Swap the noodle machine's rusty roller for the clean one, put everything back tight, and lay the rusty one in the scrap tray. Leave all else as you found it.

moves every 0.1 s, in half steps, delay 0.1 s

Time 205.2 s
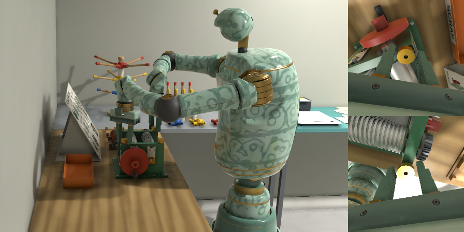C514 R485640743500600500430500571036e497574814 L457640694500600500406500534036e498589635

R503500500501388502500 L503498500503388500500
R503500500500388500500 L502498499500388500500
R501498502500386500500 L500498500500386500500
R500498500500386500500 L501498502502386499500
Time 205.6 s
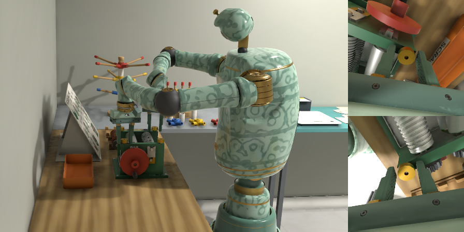C514 R485640743500600500400500497036e497568813 L457640694499600500412499453036e497583634

R502498499500386500500 L503500500502388499500
R502498499500386500500 L502498499502386499500
R501498502501386502500 L500498500500386500500
R501500502501396502478e499472488 L500498500500396500478
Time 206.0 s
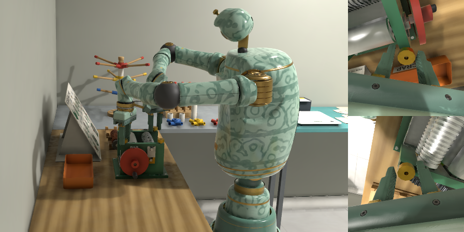C514 R485640743500600500436500423036e497563812 L457640694500600500476500403036e497578634

R500500500500442500500
R500498500500498500500 L501498502503498500500
R503498500500554500500 L501498502500550500500
R503498500499590498500 L501498502500588500500
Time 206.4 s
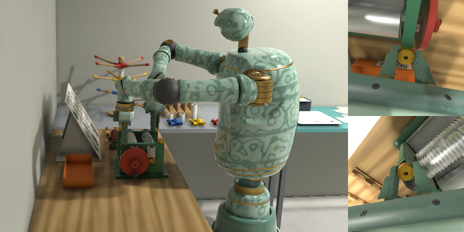C514 R485640743500600500460500409025e497560810 L457640694500600500503500400027e496574635

R503498500499606498500 L501498502500604500500
R503498500500608500500 L501498502500608500500
R503498500499608498500 L501498502500608500500
R503498500499608498500 L501498502500608500500e503532500
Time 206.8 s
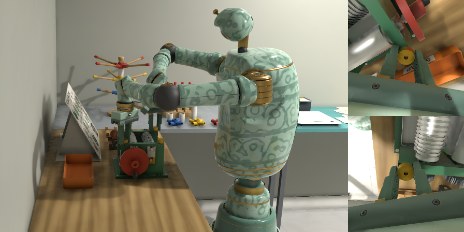C514 R485640743500600500408500462025e497564812 L457640694500600500434500425027e497579634

R503498500499608498500 L501498502500606500500
R503498500499608498500 L501498502500608500500
R503498500499608498500 L501498502500608500500
R503498500497608500500 L501498502500606500500
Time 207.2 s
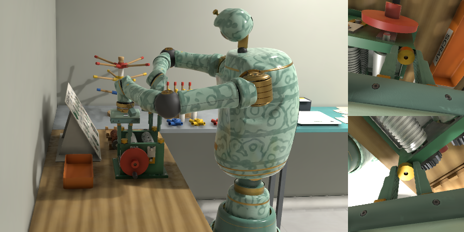C514 R485640743500600501408499539025e497569813 L457640694500600500400500493027e497585634

R503498500497608500500 L501498502500606500500
R503498500497608500500 L501498502498608501500
R502498499499608498500 L503498500498606501500
R502498499499608498500 L503498500500606500500
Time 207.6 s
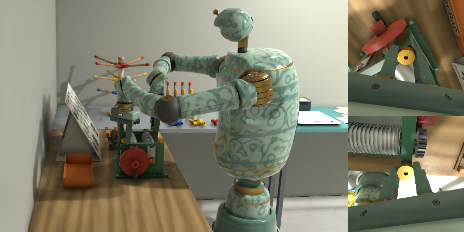C514 R485640743500600500464499593025e497575814 L457640694500600500424500565027e498590635

R502498499497608500500 L501498502500608500500
R501498502497608500500 L501498502500608500500e507528510
R501498502498608501500 L501498502500606500500
R501498502498604501500 L502498499500602500500
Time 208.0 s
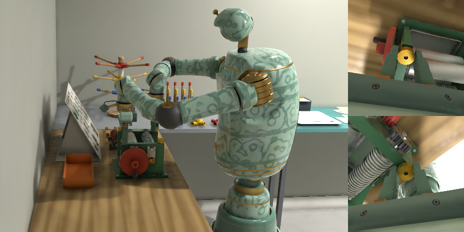C514 R485640743500600500541500591025e498580814 L457640694500600500493500600027e499595637

R502498499498592501500 L502498499500590500500
R503498500498574501500 L502498499500574500500
R501498502498554501500 L502498499500556500500
R501498502498538501500 L502498499500538500500
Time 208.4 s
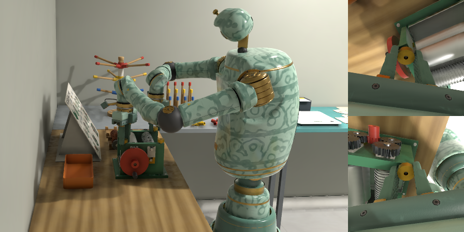C514 R485640743500600500586500550025e499586814 L457640694500600500552500586027e500599638

R501498502498522501500 L502498499500520500500
hold
hold
R503498500500508500500 L502498499500518500500
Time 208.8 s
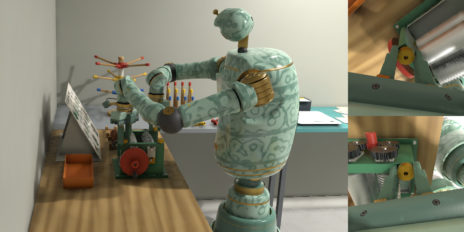C514 R485640743500600500592500539025e499587814 L457640694500600500563500578027e500600639

R503498500500516500500 L502498499500536500500
R503498500500518500500 L502498499500538500500
R503498500500516500500 L502498499500530500500
R503498500500510500500 L502498499500518500500
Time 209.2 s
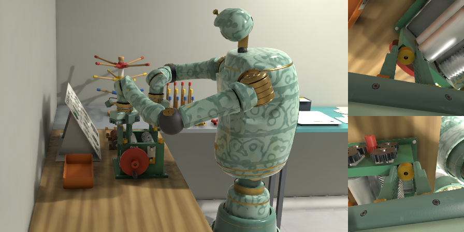C514 R485640743500600500595500530025e499588814 L457640694500600500578500562027e501601639

hold
hold
L502498499498512501500
L502498499498520501500e505510506
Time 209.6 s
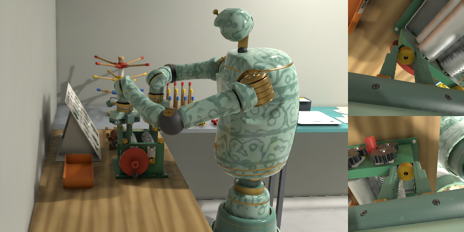C514 R485640743500600500596500527025e499588814 L457640694500600500582500558027e501601639

L502498499500522500500
L502498499500520500500
hold
hold
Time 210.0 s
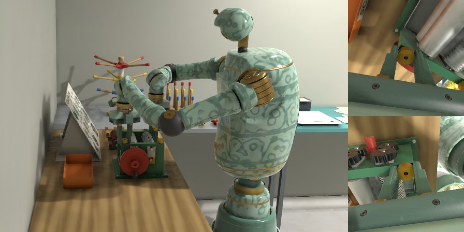C514 R485640743500600500596500527025e499588814 L457640694500600500589500546027e502603641

hold
R503498500500502500515 L502498499500502500513
hold
hold
L501498502
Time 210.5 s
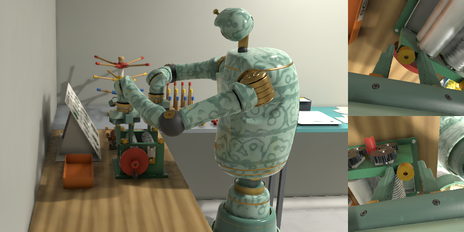C514 R485640743500600500596500526040e500588814 L457640694500600500589500545040e502603640

hold
hold
hold
R500476500 L502486499
R498454501500500500510 L502470499
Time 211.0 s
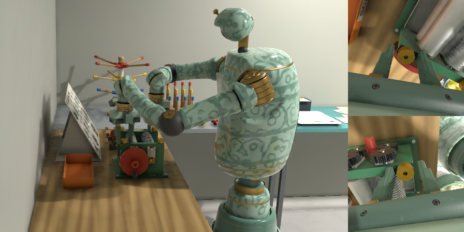C514 R485640743500600500597500526040e500588814 L457640694500600500589500545040e502603641

R493454510 L502460499
R484470522 L505460496
R463490544500502500500 L506466488500494500500
R447508564 L509474476500490500500
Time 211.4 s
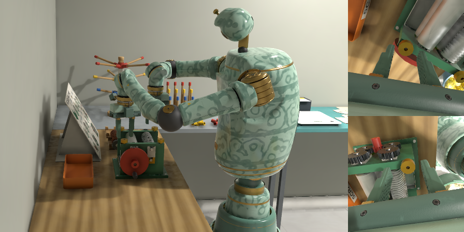C514 R483632745500600500596500526050e500583816 L457633694500600500589500545040e500597639

R437522576500504500500 L519484461500484500500
R435530580 L525490447500478500500
R435534580501504502500 L528498437500474500500
R435536580501504502500 L529502434500474500500
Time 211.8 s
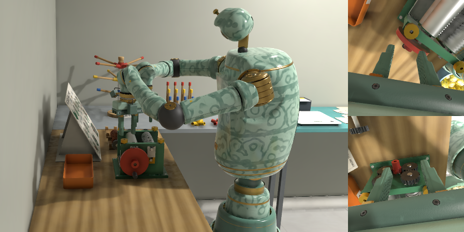C514 R471636760501600499597499524050e506583823 L461629686500600500583500555040e501594629

R433536584501504502500 L530506433499472498500
R434534583501504502500 L531506435500472497500
R433532581 L532506432500472500500
R432530580501504502500 L530504433500474500500
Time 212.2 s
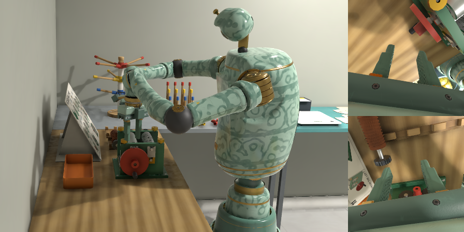C514 R456644778501600500598499521050e509584827 L467630672500600500571500571040e507593615

R433526581 L527500438499476498500
R437522579501504502500 L524496448500478497500e532498456
R447514564 L519494459500482500500
R462504543 L514496472500488500500
